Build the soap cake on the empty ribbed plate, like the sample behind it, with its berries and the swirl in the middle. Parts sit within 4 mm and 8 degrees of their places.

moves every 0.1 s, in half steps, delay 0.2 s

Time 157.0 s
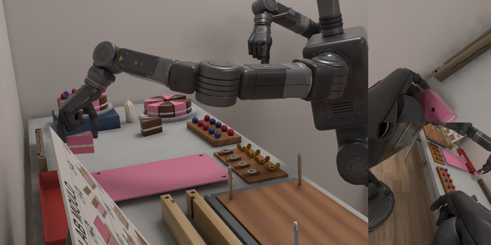C516 R570586706500600500468500405051t515501625i515592626m506543574r490540566l479539559e637571759 L428598570500600500595500530044t515494625i515415625m506455563r490458556l478459551e517563533

L566492626499500496500e483484545
L566496626502500496500e481486551
L567498624502500496500e480486560
L567498624502500496500e482488563
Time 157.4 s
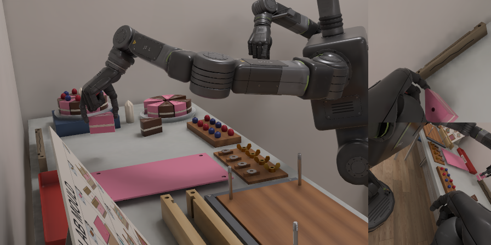C516 R570586707500600500468500405051t515501625i515592626m506543574r490540566l479539559e637572759 L439593593502600500595498530044t515494625i515415625m506455563r490457556l478458550e515560540

L567496624e482488573
L566496623502502496500e482488583
L567496624502502496500e485488591
L567498624e490488594
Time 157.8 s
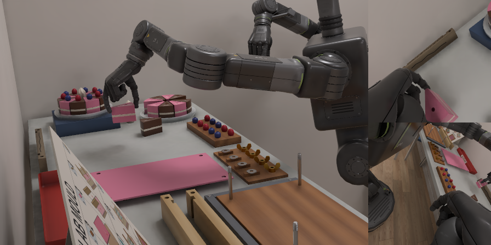C516 R570586707500600500468500405051t515501625i515592626m506543574r490540566l479539559e637572759 L452593617504600501595496530044t515494625i515415625m506455563r490457556l478458550e511557552

L567496624502500496500e495490601
L569498623e500494607
L565498621502500496500e507496610
L566498623e516492612
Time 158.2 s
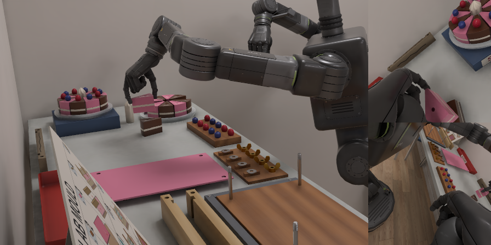C516 R570586707500600500468500405051t515501625i515592626m506543574r490540566l479539559e637572759 L465593641506600502595493530044t515494625i515415625m506455563r490457556l478458550e509555570

L565498621502502496500e523494615
L568496622e533494618
L568498622502500496500e547482620
L568498622e559480620
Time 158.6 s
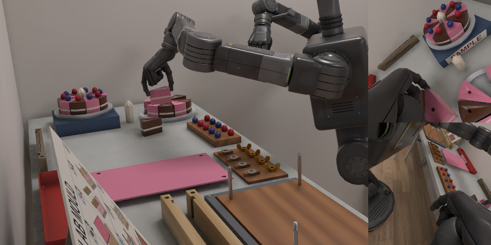C516 R570586707500600500468500405051t515501625i515592626m506543574r490540566l479539559e637571759 L477593665508600502595491529044t515494625i515415625m506455563r490457556l478458550e511554591

L559502610502500499500t499488499
L553504595502502499500
L535506564
L521504535502500499500
